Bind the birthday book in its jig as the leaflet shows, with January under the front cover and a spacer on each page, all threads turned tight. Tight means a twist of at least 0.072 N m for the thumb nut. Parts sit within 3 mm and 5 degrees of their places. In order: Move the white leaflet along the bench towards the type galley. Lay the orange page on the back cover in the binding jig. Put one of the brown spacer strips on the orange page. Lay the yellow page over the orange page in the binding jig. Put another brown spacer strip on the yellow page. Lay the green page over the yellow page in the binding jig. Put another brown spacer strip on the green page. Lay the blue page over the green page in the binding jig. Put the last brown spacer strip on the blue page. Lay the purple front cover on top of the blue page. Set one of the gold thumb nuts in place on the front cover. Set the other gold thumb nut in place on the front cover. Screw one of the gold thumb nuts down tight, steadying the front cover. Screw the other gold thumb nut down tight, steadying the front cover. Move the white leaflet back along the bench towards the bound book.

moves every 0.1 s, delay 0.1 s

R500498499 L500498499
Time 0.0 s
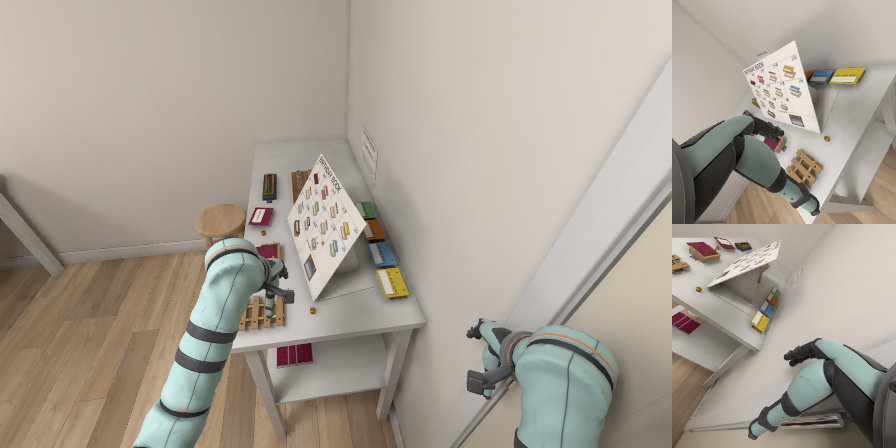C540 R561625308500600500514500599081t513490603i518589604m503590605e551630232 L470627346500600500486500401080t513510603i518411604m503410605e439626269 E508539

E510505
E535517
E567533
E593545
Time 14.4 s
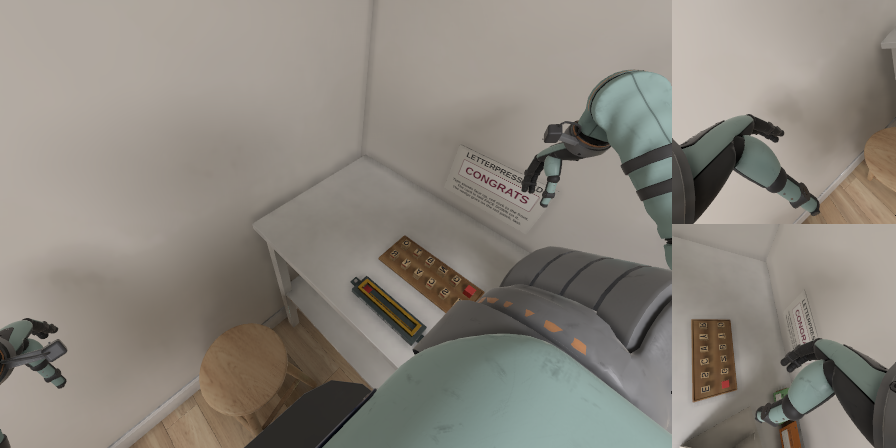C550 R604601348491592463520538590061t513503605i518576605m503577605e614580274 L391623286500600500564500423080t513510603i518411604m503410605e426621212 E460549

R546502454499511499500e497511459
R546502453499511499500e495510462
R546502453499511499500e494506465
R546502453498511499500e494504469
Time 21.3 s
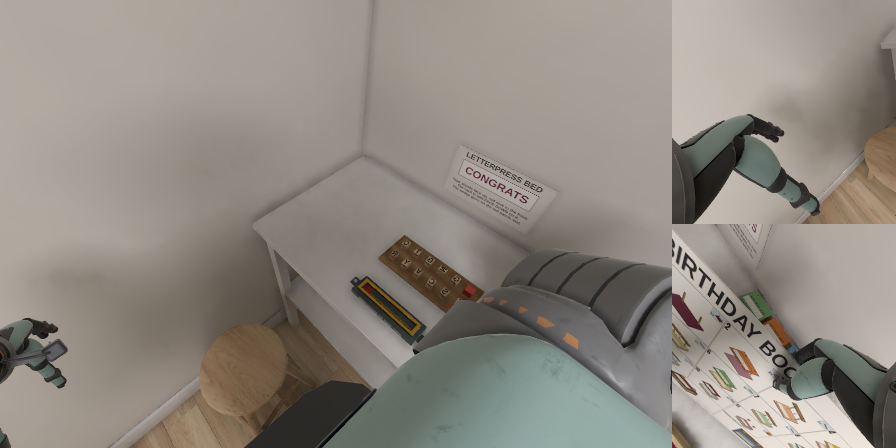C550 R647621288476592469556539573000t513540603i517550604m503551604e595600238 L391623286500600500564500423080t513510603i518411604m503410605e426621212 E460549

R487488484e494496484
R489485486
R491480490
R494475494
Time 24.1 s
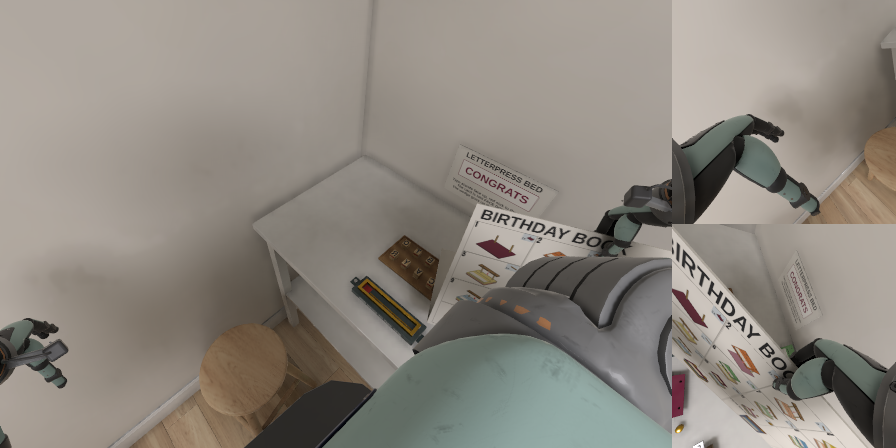C550 R607600316488592463529539587000t513539603i517550604m503550605e612579245 L391623286500600500564500423080t513510603i518411604m503410605e426621212 E460549

R470496528500493501500e508495534
R470497529501493501500e506495535
R470498529501492500500e503496537
R470497528500492500500e501496539
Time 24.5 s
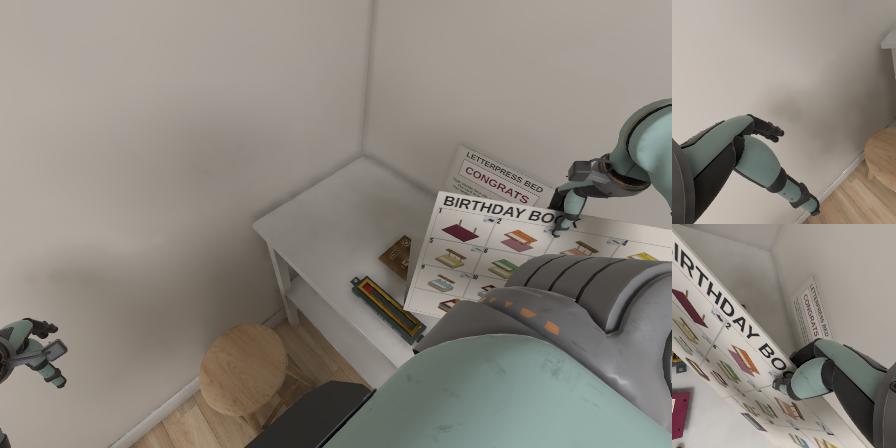C550 R593599331493592461517539590000t513539603i517550604m503550605e616576265 L391623286500600500564500423080t513510603i518411604m503410605e426621212 E460549

R470497528500492500500
R471497528501492501500
R471497528501492501500e494497538
R470497528501492500500e491498539
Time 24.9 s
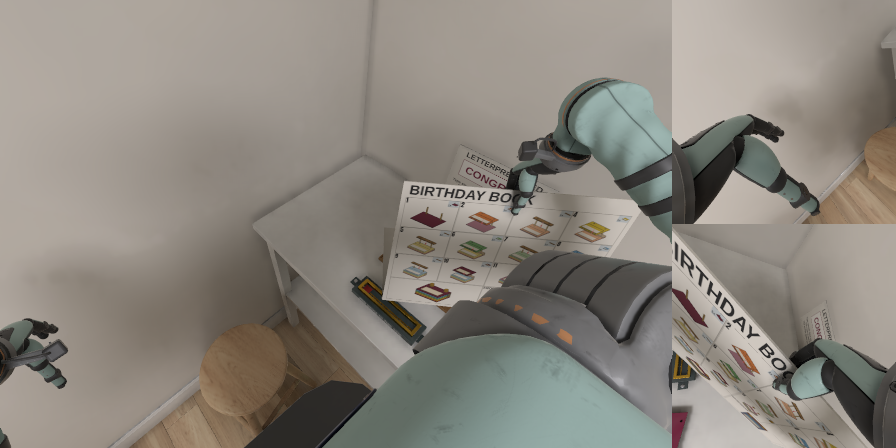C550 R580599344498592461505540592000t513539603i517550604m503550605e615574282 L391623286500600500564500423080t513510603i518411604m503410605e426621212 E460549

R471497529501493500500e489496539
R471496529501493500500e488495537
R470497528501492501500e486497535
R471497528501492501500e484495535
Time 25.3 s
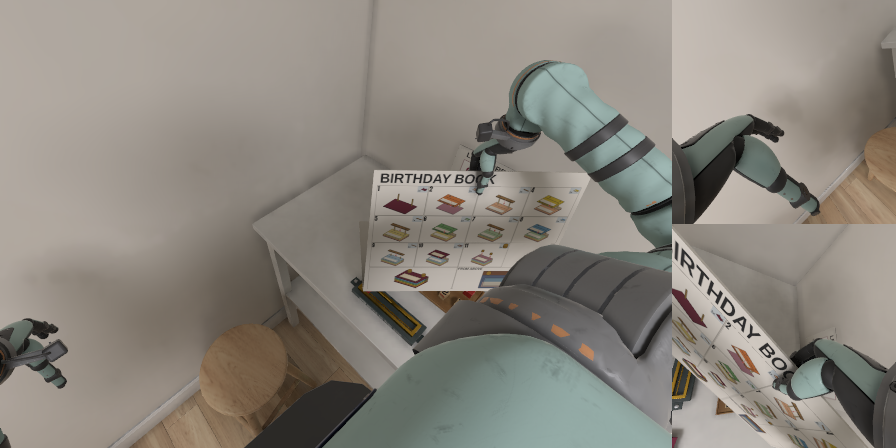C550 R568599357503592461495539592000t513539603i517550604m503550605e610572299 L391623286500600500564500423080t513510603i518411604m503410605e426621212 E460549

R471497528501492500500e482495534
R471497528501492500500e480495533
R471496528501492501500e478495532
R471497527501492501500e476498530
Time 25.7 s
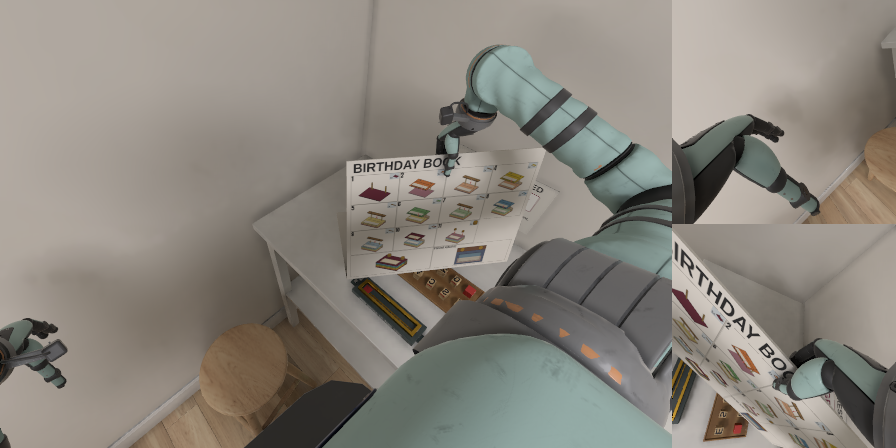C550 R555599370508592461484540590000t513539603i517550604m503550605e601568314 L391623286500600500564500423080t513510603i518411604m503410605e426621212 E460549

R470497527501492501500e473500530
R470497527501492501500e470503529
R471497528501492501500e467508527
R471497528501492501500i500489496m501494497
